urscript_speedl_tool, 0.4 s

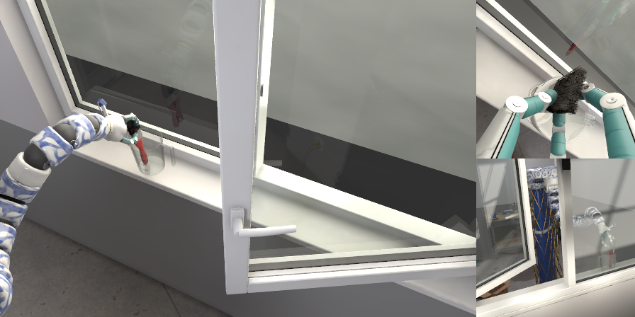R -373 965 1014, 27 68 68, 96 -11 -27, 23, tips 0 -6 146, 20 16 147, -20 17 148. Camera 1159, 0 74 67, 100 0 0

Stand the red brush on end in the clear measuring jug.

speedl(in_tool([-0.001, -0.001, 0.000, 0.00, 0.00, 0.00]), a=5)
rq_move(240)
set_thumb([0.000, 0.000, 0.000])
set_index([0.000, 0.000, 0.000])
set_middle([0.000, 0.000, 0.000])
